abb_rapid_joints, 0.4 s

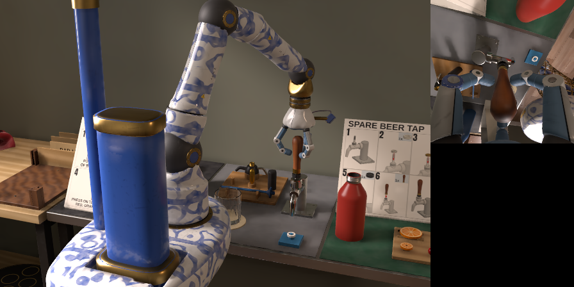R joints 23 17 -10 110 4 53 160, 414 -214 212, 0 0 -100, -97 24 0, 31, tips 0 -23 132, 20 12 132, -21 12 132. Torso joints 582. Base. Camera -1066 -548 786, 87 35 -34, 37 -93 -1
MoveAbsJ [22.6,17.4,-10.0,109.9,3.7,53.1,159.6], vmax, fine, tool0;
g_MoveTo 30.6;
Set_thumb [0.0,-22.9,132.4];
Set_index [19.9,11.5,132.5];
Set_middle [-20.9,11.9,132.1];
Set_torso [581.7];
Set_base [0.0,0.0,0.0];

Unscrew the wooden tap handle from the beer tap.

MoveAbsJ [21.6,17.6,-11.2,109.9,4.2,53.2,165.9], vmax, fine, tool0;
g_MoveTo 24.6;
Set_thumb [0.0,-17.3,132.4];
Set_index [18.8,11.5,132.5];
Set_middle [-20.0,11.2,132.3];
Set_base [0.0,0.1,0.0];
